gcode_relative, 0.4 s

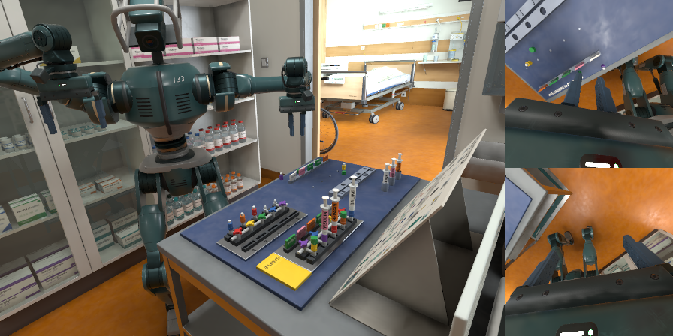R 361 -208 312, 0 0 -100, 0 -100 0, 110. L 283 421 195, 0 0 -100, -20 -98 0, 24. Base. Camera 1203 65 465, -91 19 -37, 23 97 -7

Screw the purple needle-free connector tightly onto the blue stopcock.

M100 (base) -4.3 -21.9 0.0
